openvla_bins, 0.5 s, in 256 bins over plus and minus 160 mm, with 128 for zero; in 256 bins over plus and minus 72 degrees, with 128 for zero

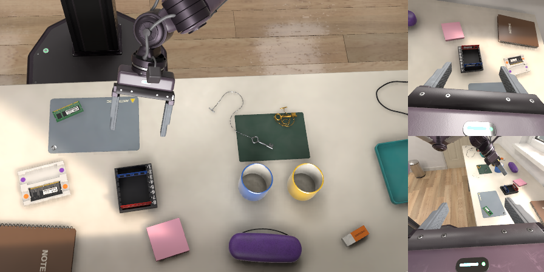R -484 -251 1085, 88 25 40, -5 89 -45, 110. L -135 -20 1159, -19 90 39, -98 -13 -17, 93. Camera 1233, 7 -38 -92

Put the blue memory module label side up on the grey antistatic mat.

127 128 128 128 128 128 255 107 168 173 141 132 110 204
